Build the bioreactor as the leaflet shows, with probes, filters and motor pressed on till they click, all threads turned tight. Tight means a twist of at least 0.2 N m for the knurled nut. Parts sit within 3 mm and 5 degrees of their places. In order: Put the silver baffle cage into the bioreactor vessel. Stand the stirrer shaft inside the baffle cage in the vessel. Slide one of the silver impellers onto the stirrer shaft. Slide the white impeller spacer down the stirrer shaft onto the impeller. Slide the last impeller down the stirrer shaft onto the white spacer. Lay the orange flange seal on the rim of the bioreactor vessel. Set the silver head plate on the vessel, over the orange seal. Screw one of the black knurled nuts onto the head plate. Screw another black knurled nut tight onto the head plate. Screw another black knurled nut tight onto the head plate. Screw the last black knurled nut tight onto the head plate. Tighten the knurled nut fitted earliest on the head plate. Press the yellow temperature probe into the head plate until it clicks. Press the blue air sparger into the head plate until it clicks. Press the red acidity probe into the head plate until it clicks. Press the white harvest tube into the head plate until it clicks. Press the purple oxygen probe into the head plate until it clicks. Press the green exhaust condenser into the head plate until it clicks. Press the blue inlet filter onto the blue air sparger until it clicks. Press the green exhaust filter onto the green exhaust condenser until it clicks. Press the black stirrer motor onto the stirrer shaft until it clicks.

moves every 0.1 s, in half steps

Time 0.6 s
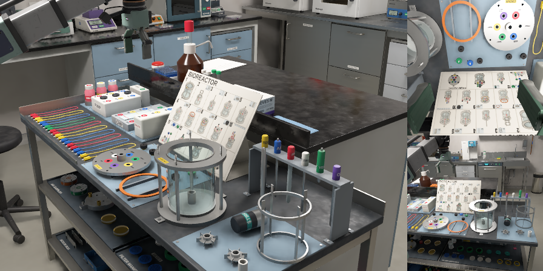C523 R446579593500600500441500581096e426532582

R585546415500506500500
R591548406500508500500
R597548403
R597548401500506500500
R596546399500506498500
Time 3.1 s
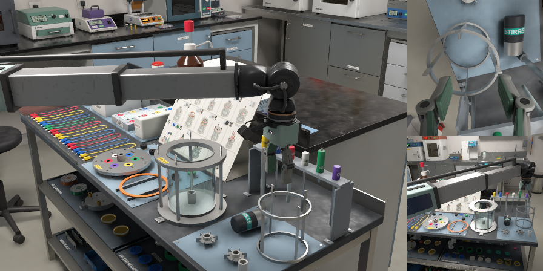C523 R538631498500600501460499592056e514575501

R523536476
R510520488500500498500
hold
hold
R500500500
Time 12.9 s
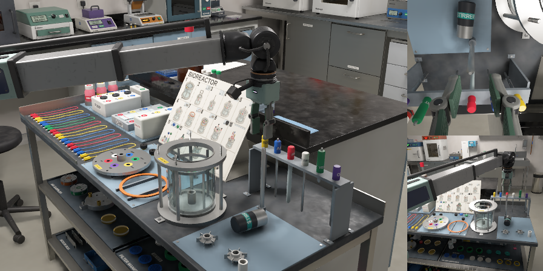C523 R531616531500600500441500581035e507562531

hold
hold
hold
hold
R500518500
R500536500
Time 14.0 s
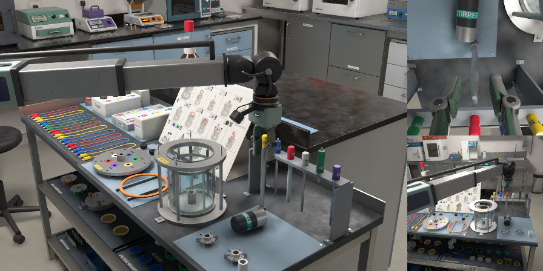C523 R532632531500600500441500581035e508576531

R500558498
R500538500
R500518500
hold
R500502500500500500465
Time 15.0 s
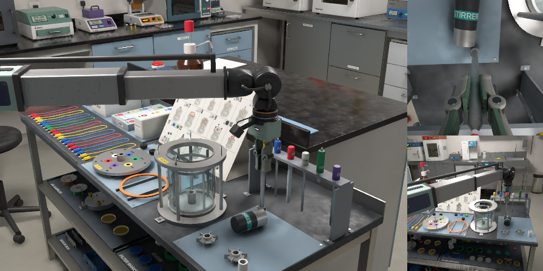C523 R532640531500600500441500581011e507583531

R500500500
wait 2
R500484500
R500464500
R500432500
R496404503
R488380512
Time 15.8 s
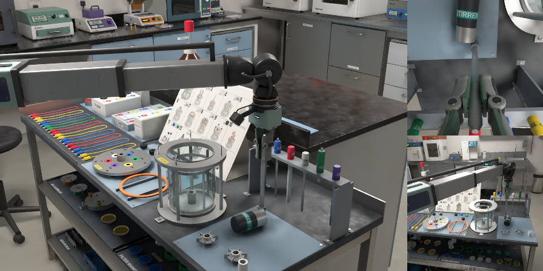C523 R532630531500600500441500581011e507576531

R475370522
R457368535
R440374545
R426382549
R416388551
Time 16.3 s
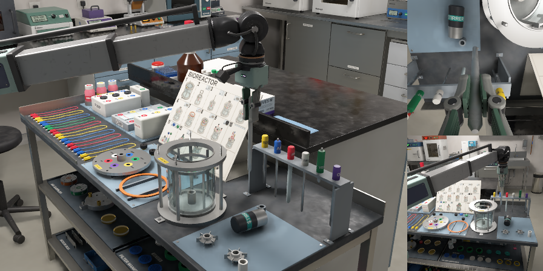C523 R524607537500600500441500581011e499554536

R408392548
R401398543
R390412534
R379428528
R371458519
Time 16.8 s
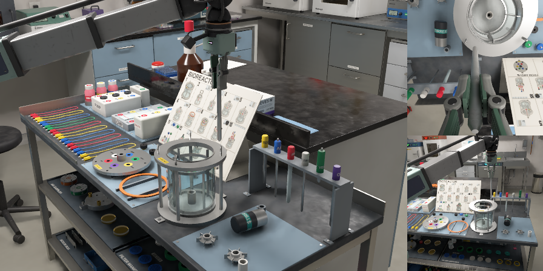C523 R501586546500600500441500581011e480537544

R372488509
R395522501
R427548499
R462572500
R482590501
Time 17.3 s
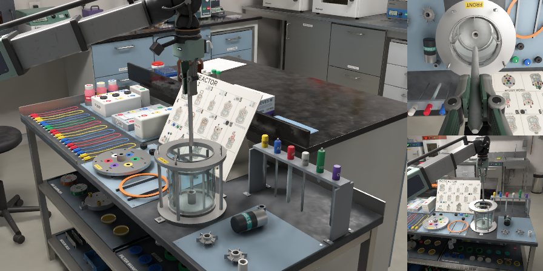C523 R484593546500600500441500581011e461541544

R494604501
R498614500
R500614500
R500610498
R500590498
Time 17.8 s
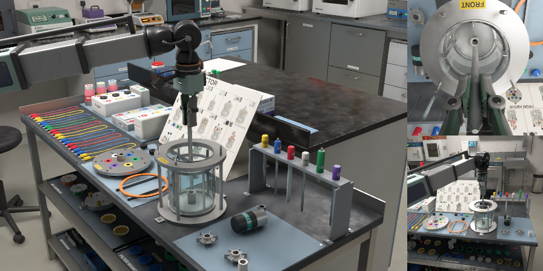C523 R484615546500600500441500581011e459560544

R500568498
R500538500
R498518500
hold
hold
hold
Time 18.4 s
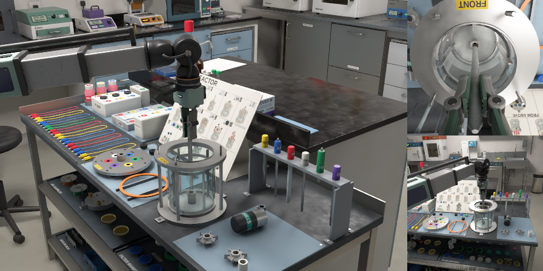C523 R484622546500600500441500581011e459568544

R500512500
R502524500
R502536500
R502540500
R500542500
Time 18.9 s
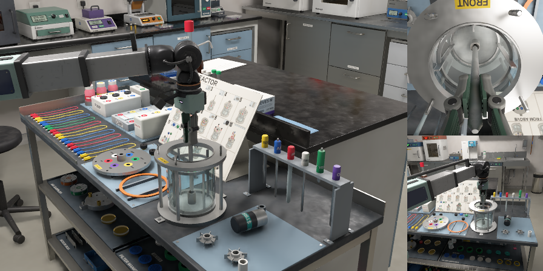C523 R484627546500600500441500581011e459572544

R500544500
R500544500
R500540500
R498526500
hold
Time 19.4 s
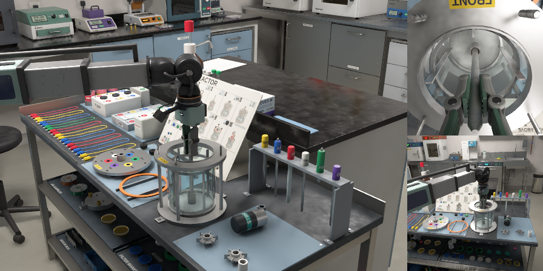C523 R484635546500600500441500581011e459579544

hold
R500500500
R500500500
hold
R500500500500500500521
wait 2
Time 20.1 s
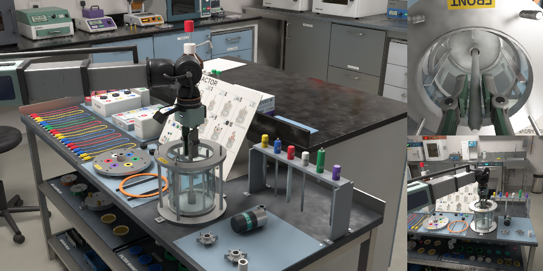C523 R484636546500600500441500581017e459579544

hold
hold
hold
hold
hold
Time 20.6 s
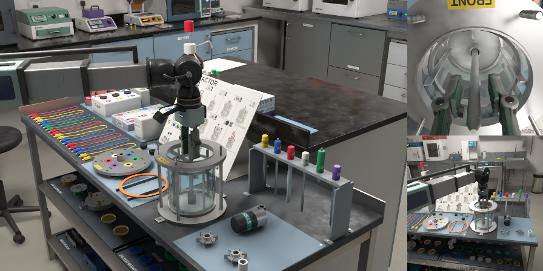C523 R484636546500600500441500581032e459579544

R500486500
R500466500
R500434500
R500410500
R501394494500502500500
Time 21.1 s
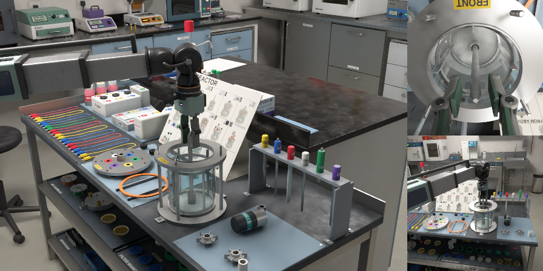C523 R484625546500600500441500581032e459572544

R504392483500504500500
R513410450500510500500
R520438414500516500500
R528482385500522500500
R530520372500524500500
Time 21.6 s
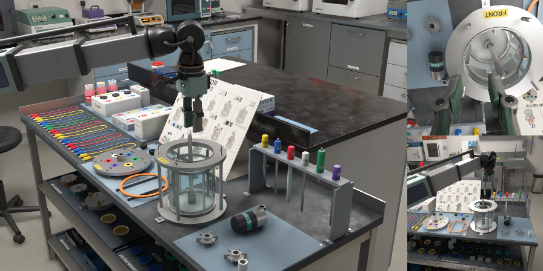C523 R487612533500600500448500586032e462559535

R530554374500524500500
R529576381498524500530
R527592391498524500500
R522606404498524500500
R519618422500524500500
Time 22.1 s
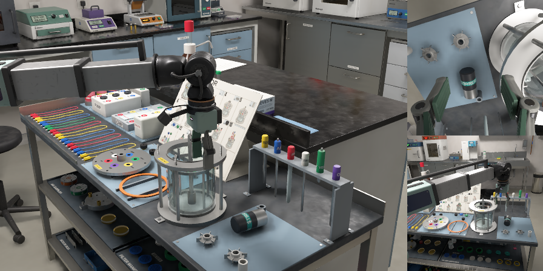C523 R493628511500600500463500593062e468571515

R513630439500524500500
R508638458500524500500
R506642473500524498500
R502634484500520498500
R501620490500518498500
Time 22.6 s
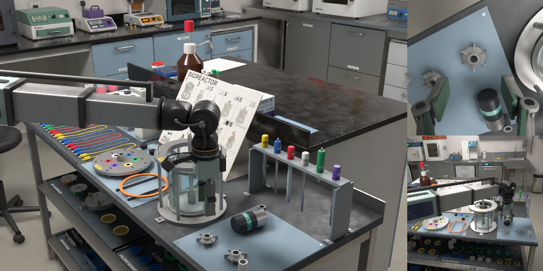C523 R494653504500600500477500597062e470594507

R499594494498512500500
R500568498
R500540500
hold
hold
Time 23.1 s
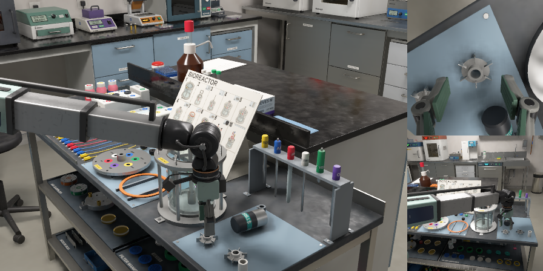C523 R494666503500600499482501598062e470606507

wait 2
R500510500502500500500
R500522500
R502538500
R502548500
R502548502
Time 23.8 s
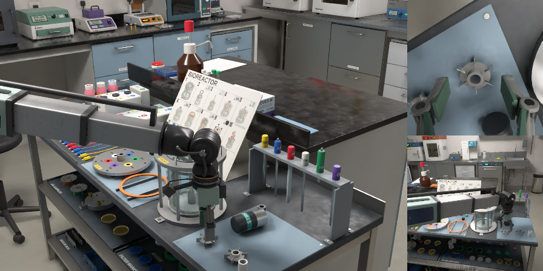C523 R494671503500600500482500598062e470610506

R500540500
R500524500
R500512500
hold
R500502500500500500460
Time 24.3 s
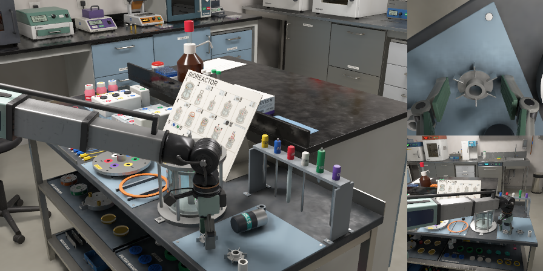C523 R494676503500600500482500598062e470615506

R500500500500500500460
R500500500500500500460
R500500500500500500460
R500500500500500500490
R500500500500500500490
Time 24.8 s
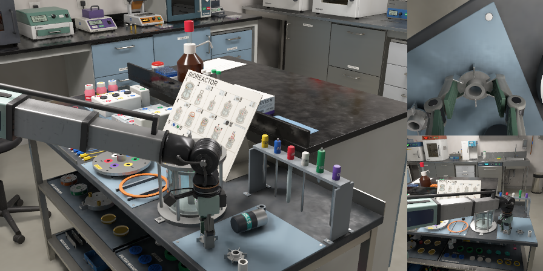C523 R494676503500600500482500598043e470615506

R500500500500500500490
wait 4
R500484500
R500464500
R500434500
R498408500
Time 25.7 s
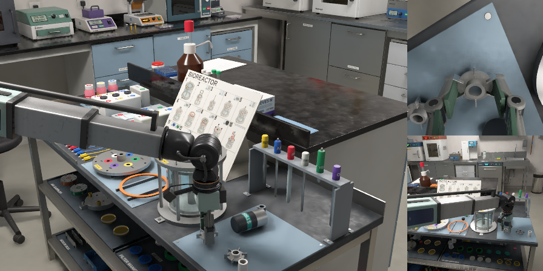C523 R495672503500600500482500598043e470611506

R499382504500502500500
R497366508
R494358517500504500500
R492358525500504500500
R489360538500504500500
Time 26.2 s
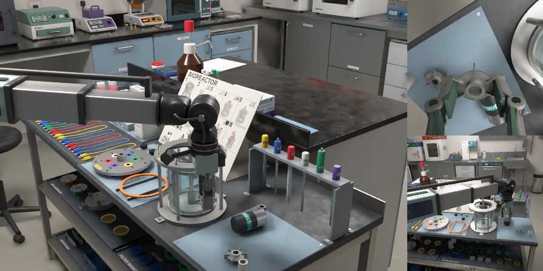C523 R494647505500600500484500599043e469589508

R487364548500504500500
R484368559
R482374569500504500500
R481380580
R479390592500504500500
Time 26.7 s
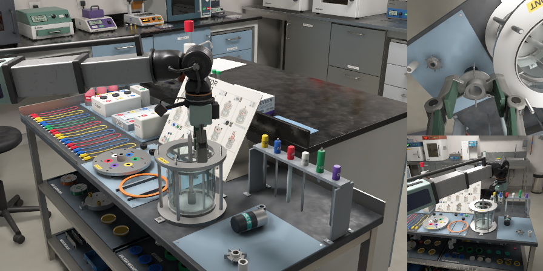C523 R491620517501600500487500599043e466566519

R475406605500504502500
R472424615502504502500
R473454617
R475480609502504500500
R480506586
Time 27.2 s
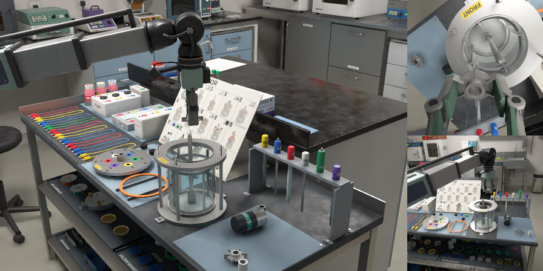C523 R486606538500600500489500599043e461554537

R485518561
R491518534500500500500
R496510515
hold
hold
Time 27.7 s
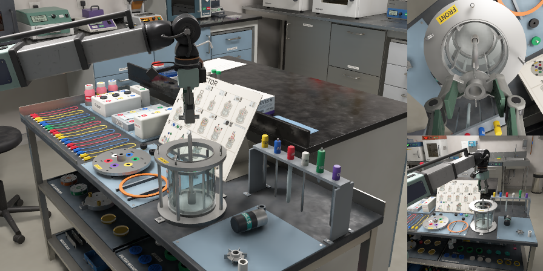C523 R484609546500600500490500599043e459556544

R502512502
R502524502
R504538501
R504544501
R504542499
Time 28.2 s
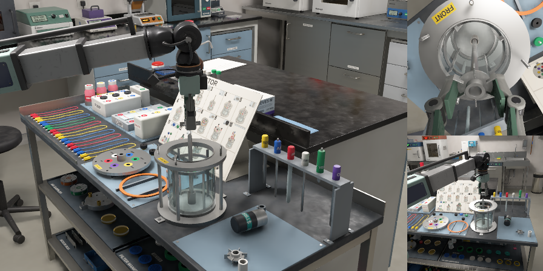C523 R484615546500600500490500599043e460560544

R502538500
R500534500
R498534500
R498540500
R498544498
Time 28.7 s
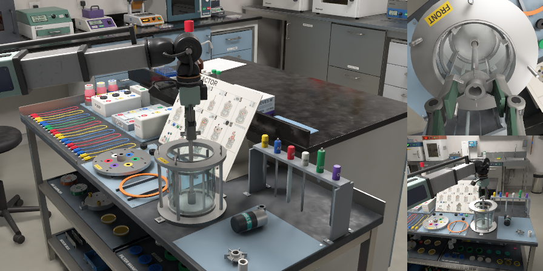C523 R484621546500600500490500599043e460567544

R498546498
R500548498
R498536500
R498524500
hold
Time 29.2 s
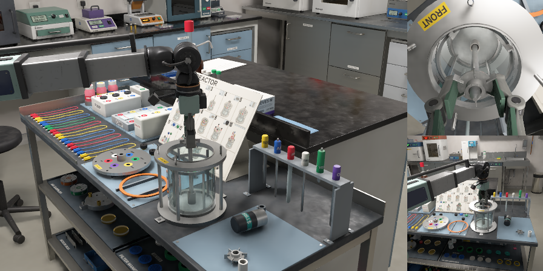C523 R484627546500600500490500599043e459572544

hold
hold
R502522500
R502536500
R502550500
R500558500
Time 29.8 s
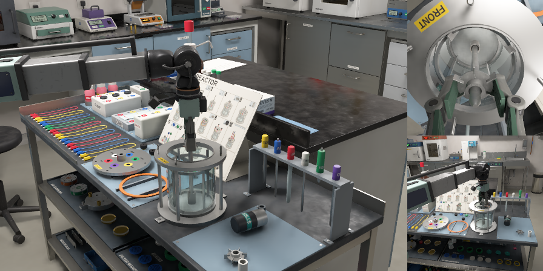C523 R484630546501600500490500599043e459575544

R500556500
R500548500
R502534500
hold
hold
